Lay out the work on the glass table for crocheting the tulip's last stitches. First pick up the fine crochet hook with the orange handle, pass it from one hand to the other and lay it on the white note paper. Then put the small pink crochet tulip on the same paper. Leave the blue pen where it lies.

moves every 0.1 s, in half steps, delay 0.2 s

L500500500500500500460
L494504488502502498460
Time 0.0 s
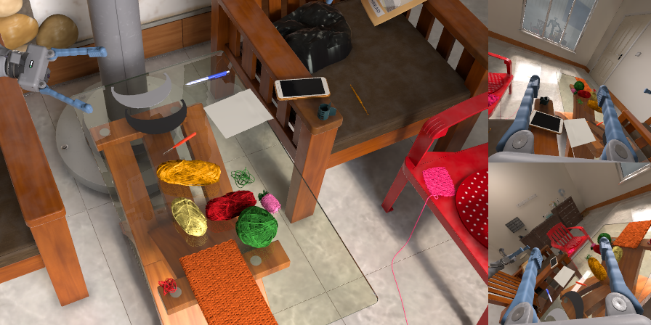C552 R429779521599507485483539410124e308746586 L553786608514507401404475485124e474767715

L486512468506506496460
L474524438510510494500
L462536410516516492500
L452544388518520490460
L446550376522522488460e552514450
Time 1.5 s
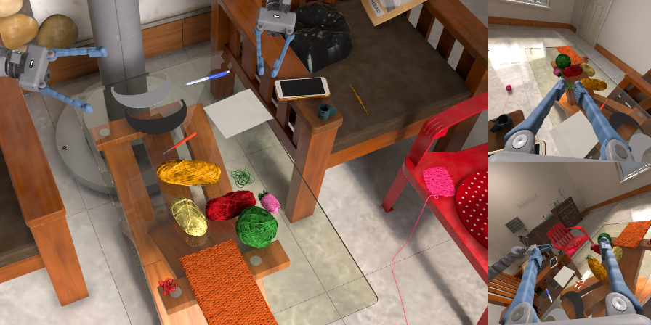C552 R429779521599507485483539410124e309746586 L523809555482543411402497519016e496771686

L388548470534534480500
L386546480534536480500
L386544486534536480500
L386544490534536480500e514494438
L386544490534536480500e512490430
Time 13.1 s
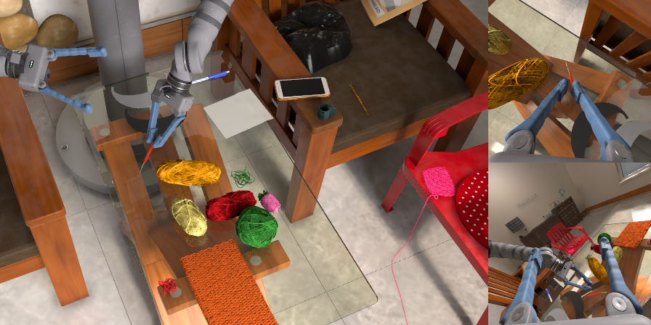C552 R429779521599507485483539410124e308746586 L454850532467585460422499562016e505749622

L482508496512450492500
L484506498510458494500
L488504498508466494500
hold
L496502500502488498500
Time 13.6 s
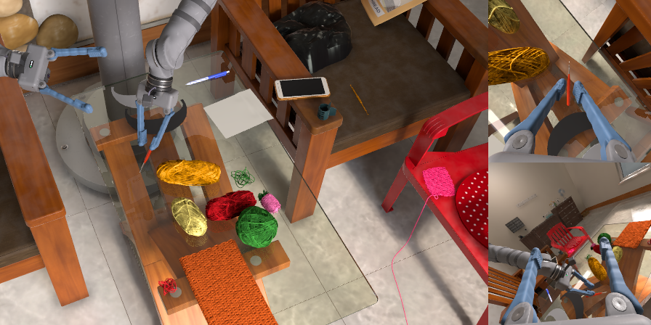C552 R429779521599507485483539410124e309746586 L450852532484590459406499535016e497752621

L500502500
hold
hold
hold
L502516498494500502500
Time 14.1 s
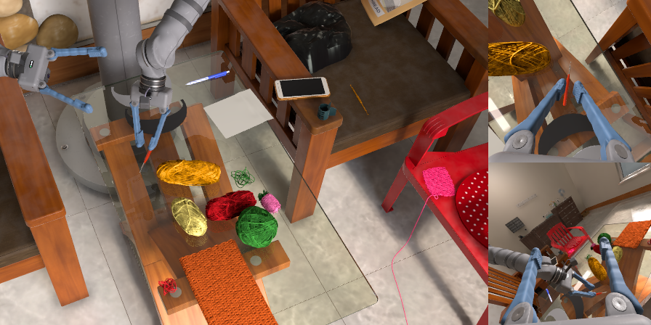C552 R429779521599507485483539410124e308746586 L449852532488591459404500528016e495752620

L502530494490500502500
L502540494
L502538494
L500534498496500502500
L502528500
L500520502
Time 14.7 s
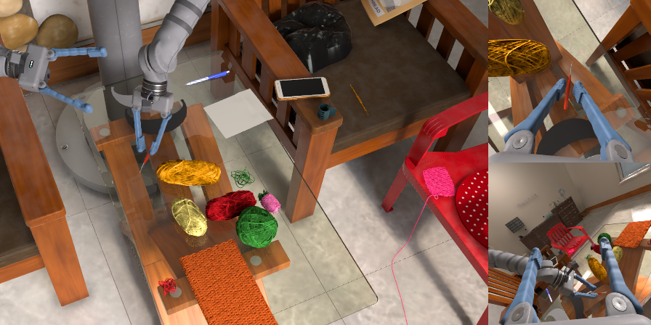C552 R429779521599507485483539410124e308746586 L450858531487589456404500528016e491754622

hold
hold
L500508500500500500492
hold
hold
hold
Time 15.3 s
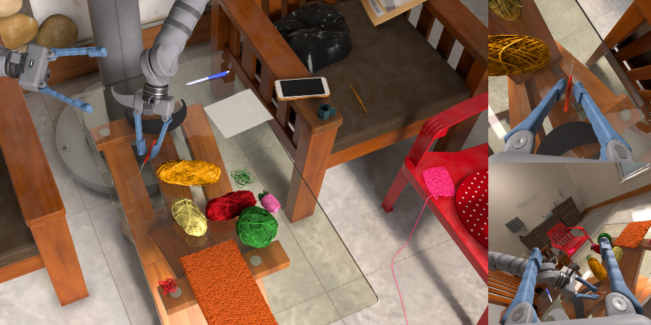C552 R429779521599507485483539409124e308746586 L450860531487588455404500528016e490755622

hold
L498506500
L498500500
L498488500
L500472502
L504454504
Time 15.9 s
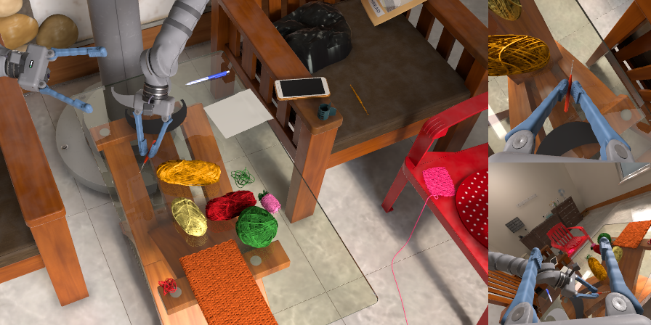C552 R429779521599507485483539410124e308746586 L450860531487588455404500528007e490755622

L510448508
L514450512
L512460512e550486506
hold
L504488504
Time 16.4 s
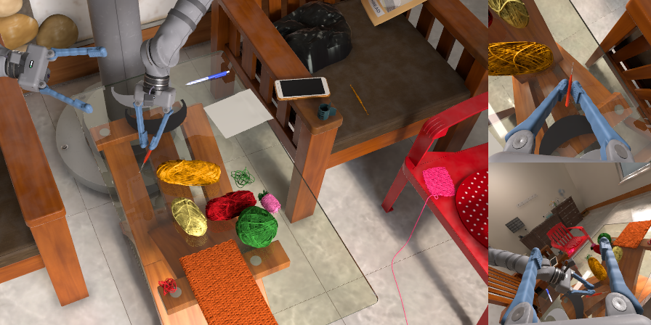C552 R429779521599507485483539410124e308746586 L452851533487588455404500528007e499753624

hold
hold
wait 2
L496508498500500500509
L494516494
L490524490
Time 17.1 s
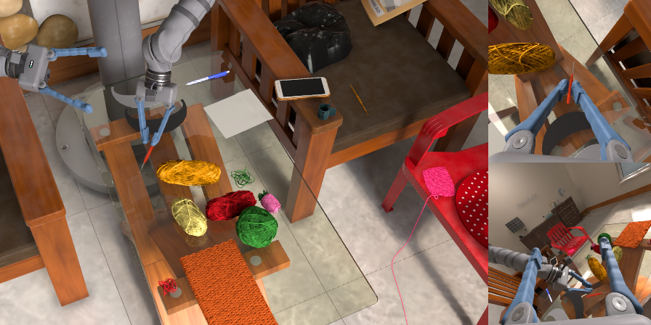C552 R429779521599507485483539410124e308746586 L452850533487588455404500528007e501752624

L492528488
L492530488
L492530490500502500500
L496532494
L496530498
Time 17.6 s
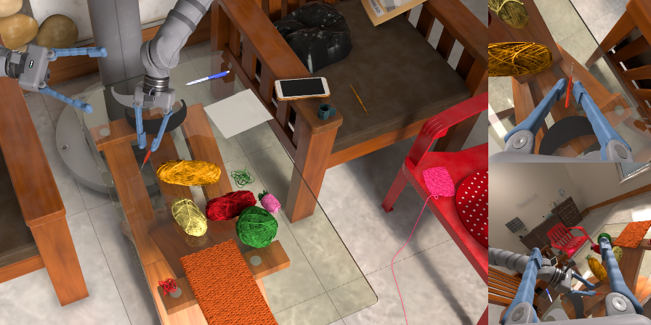C552 R429779521599507485483539410124e308746586 L451855531486588455404500528016e495753622

L500530498
L500526498
L502518500
hold
L498508500500500500492
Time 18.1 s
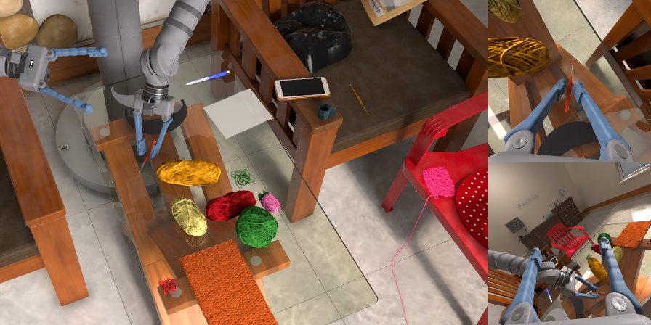C552 R429779521599507485483539410124e308746586 L450860531486588455404500529016e489754621

hold
hold
hold
hold
hold
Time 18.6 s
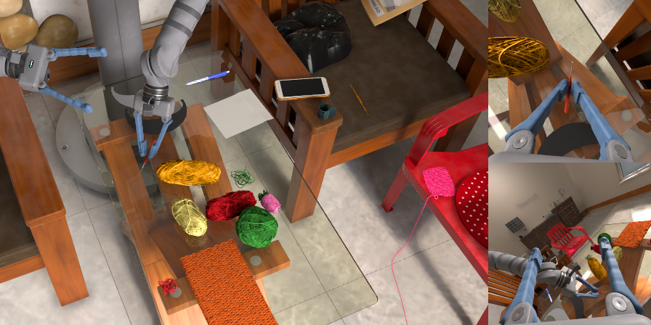C552 R429779521599507485483539409124e308746586 L450860530486588455404500529006e489754621

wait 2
L500502502500500500507
L500498500
L498496496
L498498492
L496502490
L500506492
L500506496
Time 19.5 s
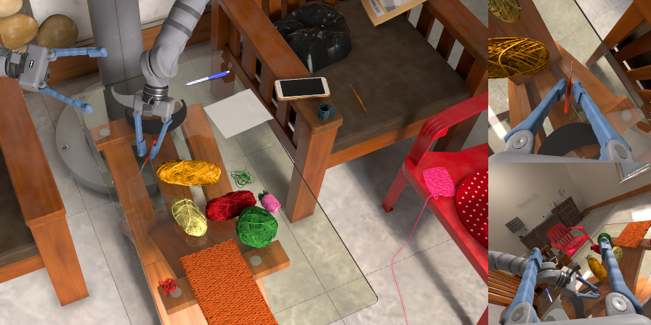C552 R429779521599507485483539410124e308746586 L450860530486588455404500529013e488754620

L500508498500500500495
hold
L500508498500500500495
hold
hold
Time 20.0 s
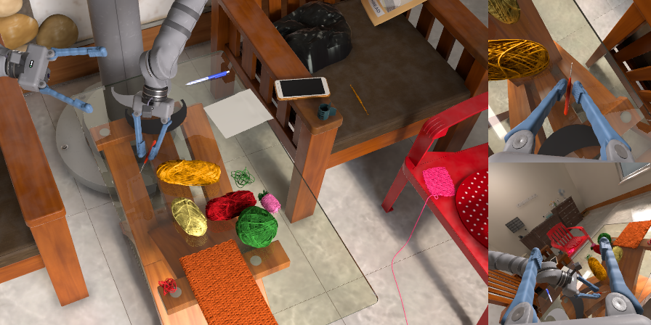C552 R429779521599507485483539409124e309746586 L450860529486588455404500529008e487754620

hold
L500494500
L500480500
L502462504
L506450506
L512448512
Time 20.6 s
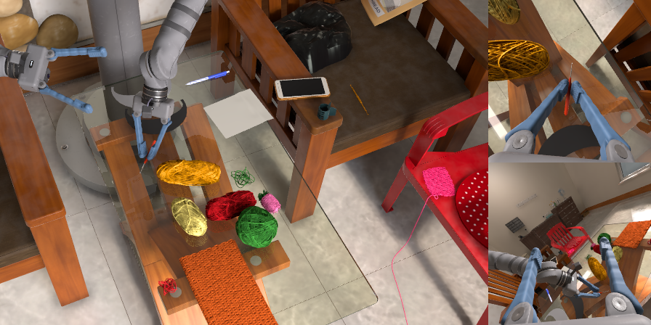C552 R429779521599507485483539410124e308746586 L450859529486588455404500529006e490753620

L512454514
L510468510
L506482506
hold
hold
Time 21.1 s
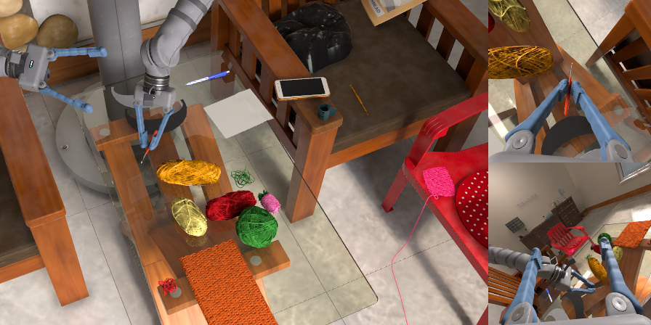C552 R429779521599507485483539410124e308746586 L452850531486588455404500529006e499752622

hold
hold
L508494508
L518486518
L534476534
L546468548
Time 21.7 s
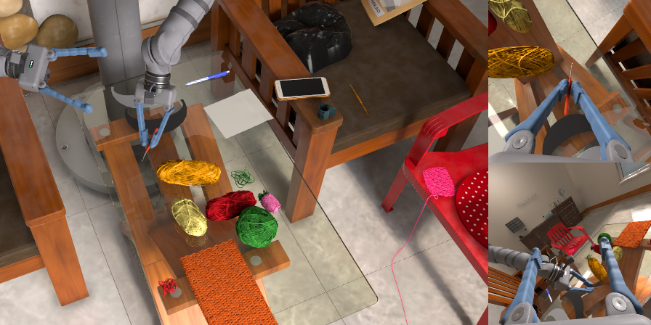C552 R429779521599507485483539410124e309746586 L452849532486588455404500529006e501752623

L556462560
L562458568502498500500e596478554
L566460574506486504500e596466548
L568464578510472508500e592454536
L572472582516458510500e584446524
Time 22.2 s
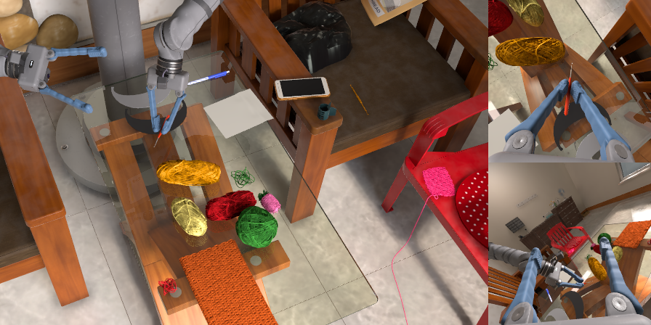C552 R429779521599507485483539410124e308746586 L462843542487588455404500528006e518749632

L574478582520446510500e572446518
L576488584524440508500e560450512
L578494584526438504500e548458512
L578500584526438500500e540462510
L578502586526438498500e534468512
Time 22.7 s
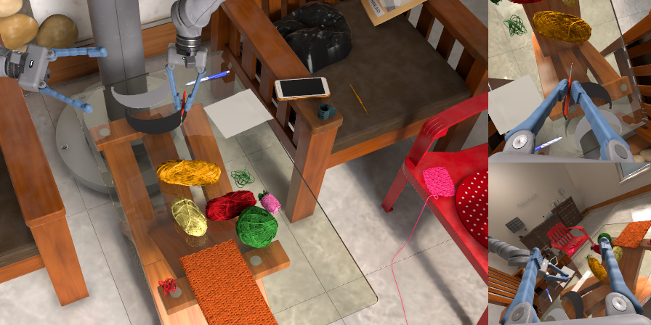C552 R429779521599507485483539410124e308746586 L476838557494592462400493498006e532740636

L578502586524436496500e532470510
L578500586524436494500e528474512
L578500586520436490500e526474510
L576500586518436490500e524476512
L578500586516436488500e524474512
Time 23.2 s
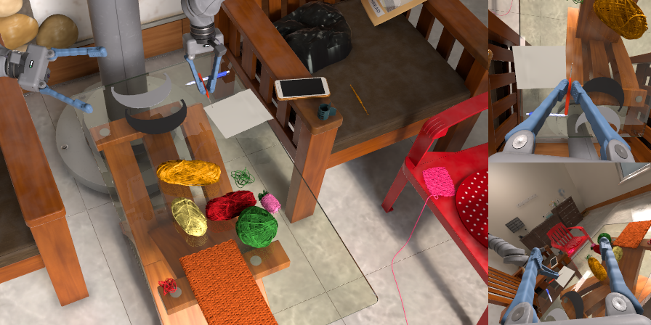C552 R429779521599507485483539410124e309746586 L491838574509597478410498456006e539734639

L578498584514434488500e524476516
L578498586510434488500e526474518
L578496584506432486500e526474520
L576496586504432486500e526472522
L576496584502432486500e526474524
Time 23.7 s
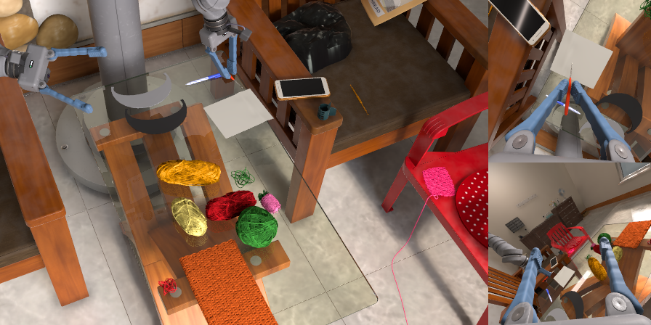C552 R429779521599507485483539410124e309746586 L507838590522597493437509423006e544729643

L576494584500432484500e526472526
L576494584498432482500e524474528
L576494584496434480500e524474526
L576494584496434480500e522474526
L576496584494434478500e520474526
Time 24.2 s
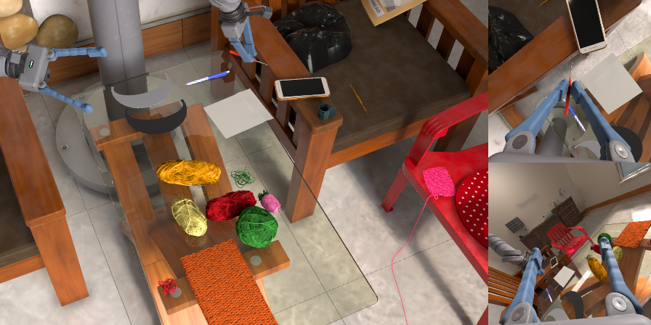C552 R429779521599507485483539410124e308746586 L522837606532594506479513403006e549724648

L572498580492434478500e518480524
L560514566488432478500e508494518
L544532550484436480500e498510510
L526550530486452486500e488526500
L512558516
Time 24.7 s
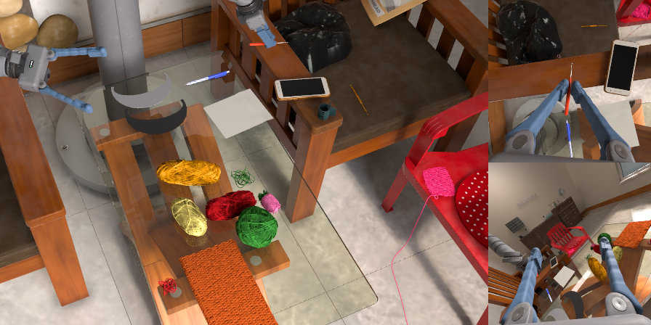C552 R429779521599507485483539410124e308746586 L536837621540590517525507403006e552721653

L504558506496488496500
L500552502
L500540500
L500530500500500500515
hold
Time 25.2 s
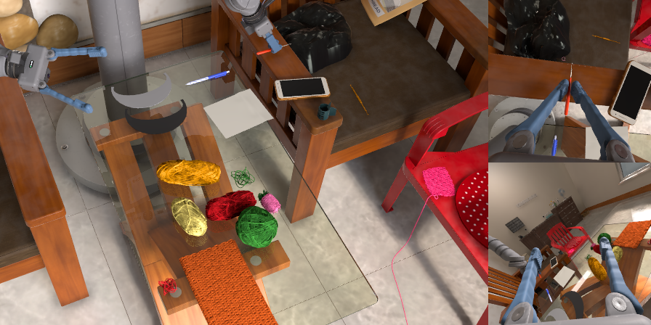C552 R429779521599507485483539410124e309746586 L538847624542589519541500409006e548728652

hold
hold
hold
hold
hold
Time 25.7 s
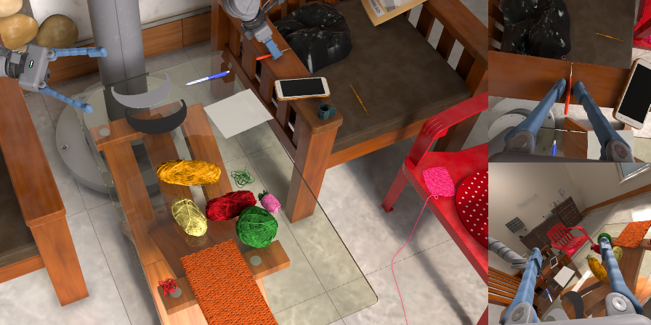C552 R429779521599507485483539410124e308746586 L538850624542589519541500409021e547729652

L496498498502500494500e492500476
L492496496506500484500e480504450
L486490492512498472500e458512416
L482488492518498462500e436524398
L476488488522498456500
L474490486524498452500
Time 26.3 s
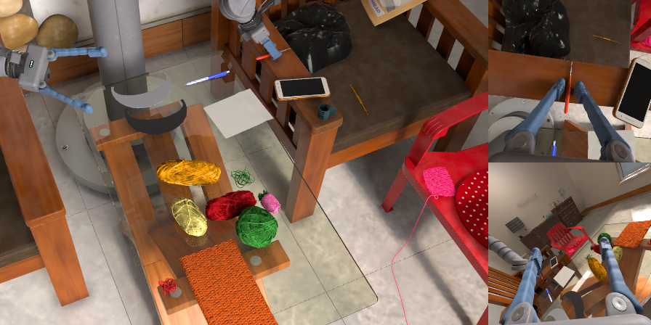C552 R429779521599507485483539410124e308746586 L537850623549584522541500409021e542731642

L472492486524498452500
L472492486524498452500
L472492486524498452500
L470492484524498452500
L472494486520498454500
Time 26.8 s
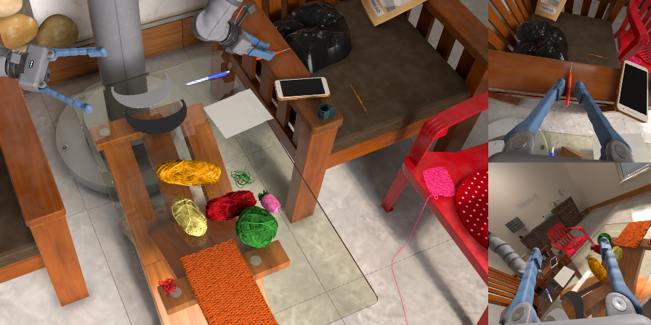C552 R429779521599507485483539410124e309746586 L532848621572561534543501410021e521740624

L472500488518498460500
L480512490512498472500
L488524494
L496524496
hold
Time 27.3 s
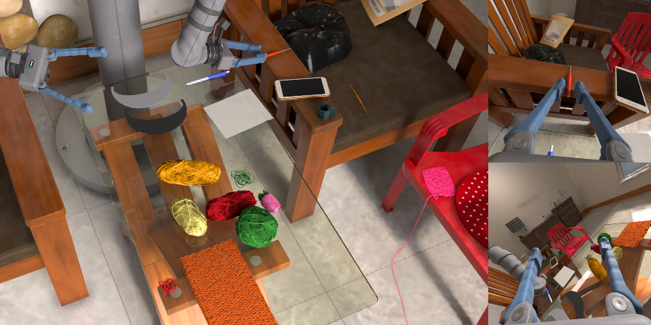C552 R429779521599507485483539410124e309746586 L527848619584535542545501410021e495752621

hold
hold
hold
hold
L500500500500502500500
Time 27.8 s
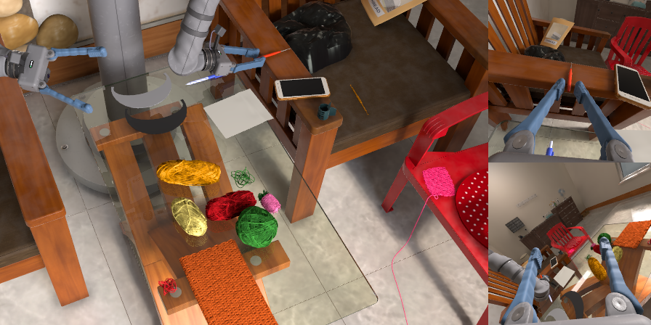C552 R429779521599507485483539410124e308746586 L527851618584533542544500410021e492755622

L498500502500504500479
hold
hold
hold
hold
hold
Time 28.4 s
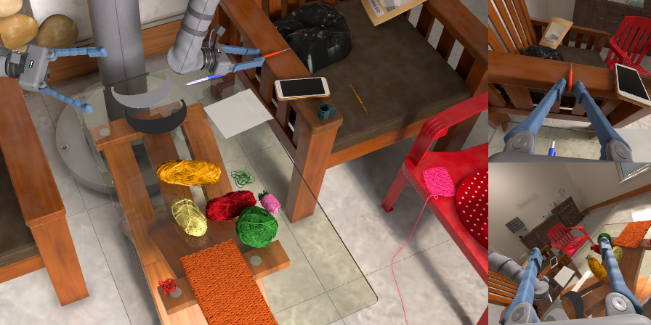C552 R429779521599507485483539410124e308746586 L526851619585533541543500410007e492754622

L500496500
L500480498
L500458494
L502432478
L504412460
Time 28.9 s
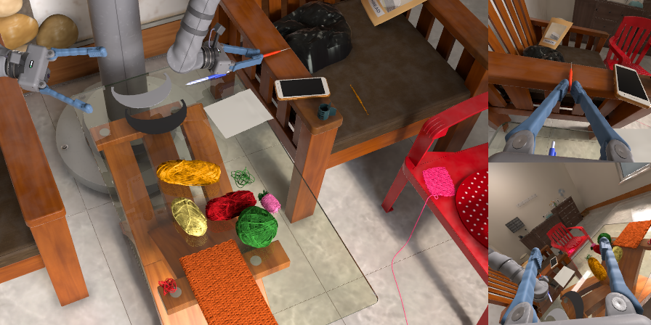C552 R429779521599507485483539410124e309746586 L526849618585533540542500409006e495752621

L506398440
L506392430
L506404434
L504424448
L504452468
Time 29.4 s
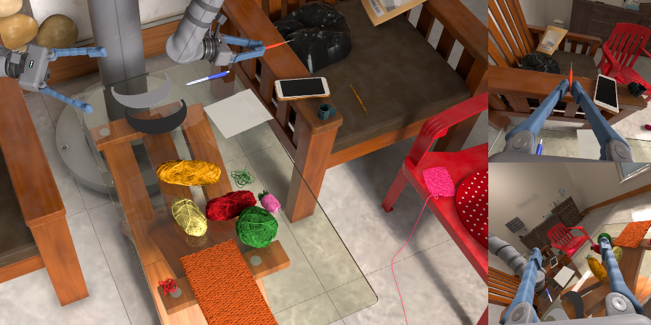C552 R429779521599507485483539410124e309746586 L527830608585534540543500410006e504736609

hold
hold
L500498498
hold
hold
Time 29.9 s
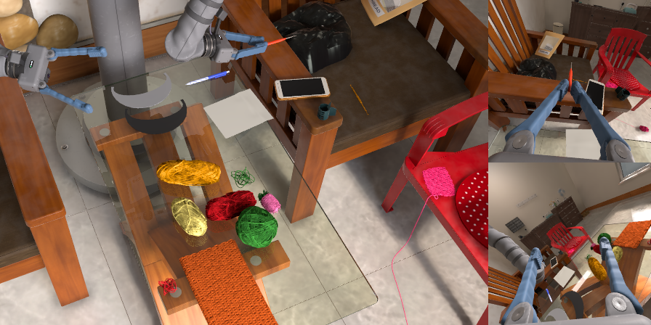C552 R429779521599507485483539410124e309746586 L527824604585533541543500410006e505732606

hold
L500502500500498502500
L500504502500488508500
L502508502500474516500
L502514502498456528500
L500518496494440540500e552486520
L496518486486426550500e564480526
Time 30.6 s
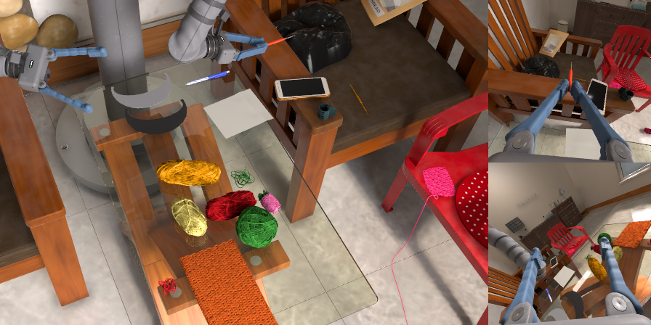C552 R429779521599507485483539410124e309746586 L528825604578538549552503415006e508731607

L496516470476414558500e572476532
L498508448466406564500e580476540
L506498426454402564500e584474546
L518484402444400560500e584474552
L536468386438402552500e582472554
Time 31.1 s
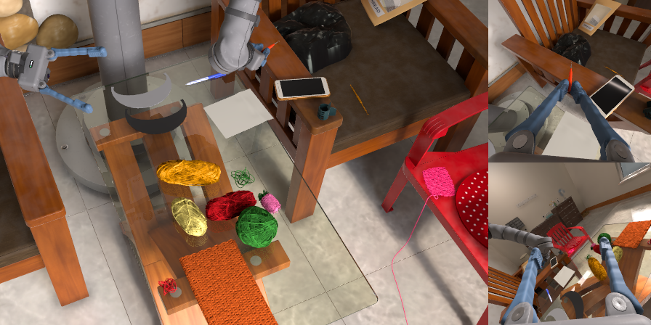C552 R429779521599507485483539410124e308746586 L527828598522567571586521453006e521728613

L556452374436404542500e576470554
L574438374438410530500e568468550
L584432384446420520500
L582434404456436512500
L566450432470454506500
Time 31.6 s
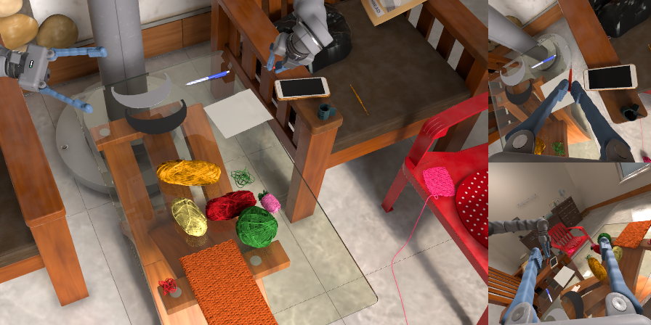C552 R429779521599507485483539410124e308746586 L536819576465587534593537499006e534722622

L542468460482474502500
hold
hold
L502498498498498500500
hold
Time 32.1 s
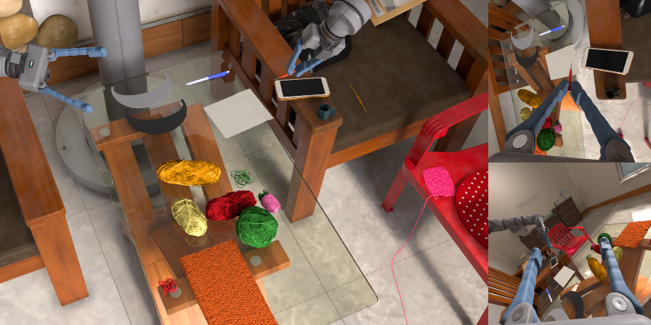C552 R429779521599507485483539410124e309746586 L545813567458589515591541512006e539719625

hold
L478498484494500508500
L456494466486500516500
L428490440472502526500
L408488418460502532500
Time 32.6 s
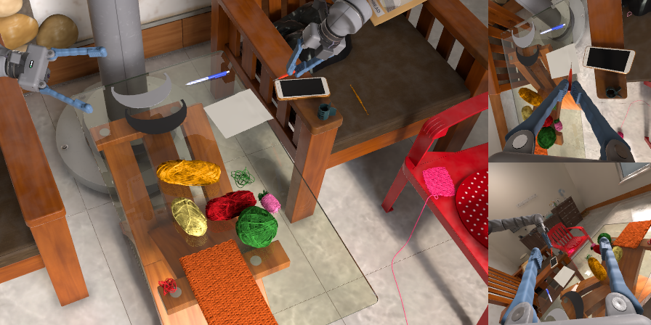C552 R429779521599507485483539410124e309746586 L542812565455588512589544511006e539720625

L398484404450504534500
L394480394444506532500
L398476390440504528500
L402470384436502526500
L406466382434500522500
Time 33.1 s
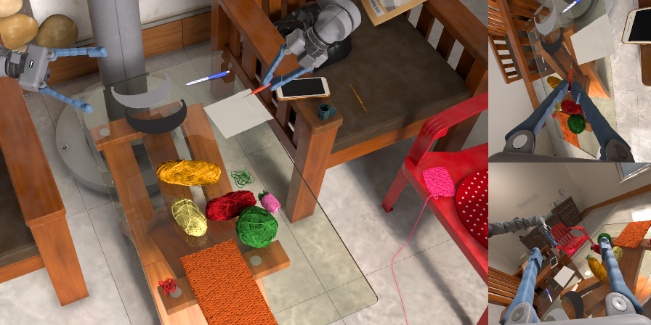C552 R429779521599507485483539410124e309746586 L523809547437577488578562492006e535726626

L412460378430496518500
L420452376428492514500
L428446374426486512500
L440440372426478508500
L452434370426470504500
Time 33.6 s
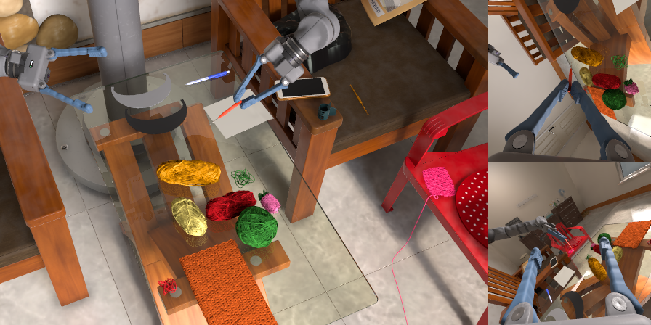C552 R429779521599507485483539410124e309746586 L506802524429556457570562464006e529734626

L470430370426460498500
L492430372430450492500
L518438382436440486500
L544450396448432482500
L570476422464424476500
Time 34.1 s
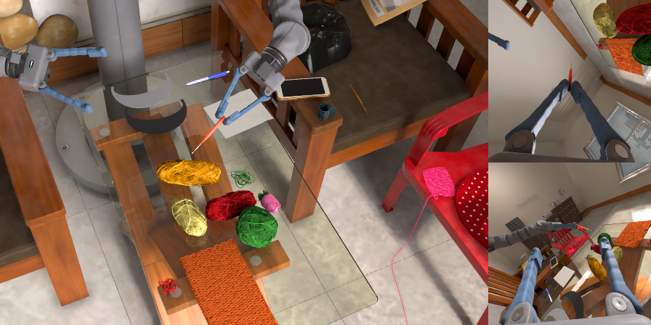C552 R429779521599507485483539410124e309746586 L499789499444527421580541457006e519746628

L588498446480420474500
L582516474494432476500
L562522490504448482500
L544524502508462486500
L536526510510470490500
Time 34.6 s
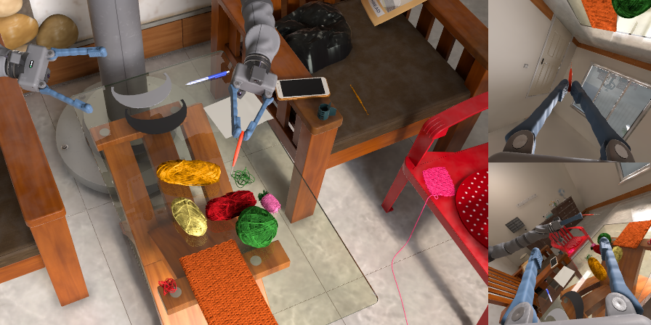C552 R429779521599507485483539410124e309746586 L512788489488519403597523493006e510754632

L540534516512474490500e588424482
L546546524518474490500
L548564536528474488500
L546578548536472486500
L538590560544474488500
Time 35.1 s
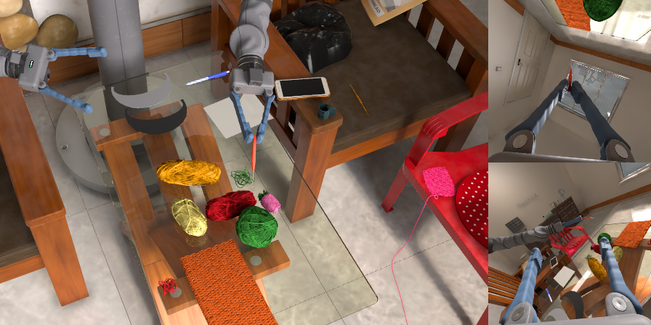C552 R429779521599507485483539410124e308746586 L520794491508527404598516513006e524743630

L530596570548478490500e528458484
L518590570546484492500e524462486
L510574562540490496500
L504552546528494498500
hold
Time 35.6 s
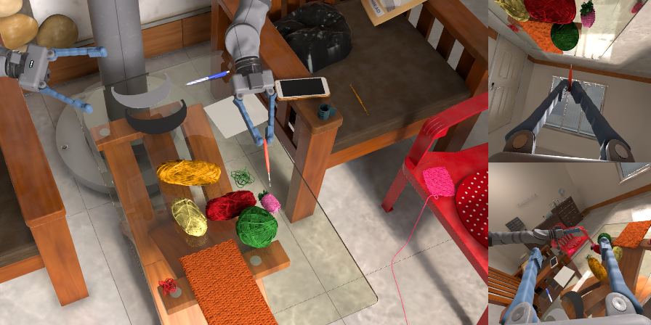C552 R429779521599507485483539410124e309746586 L525810503524551417596502529006e529736627

L500512512508498500500
hold
L500502502502500500500
hold
hold
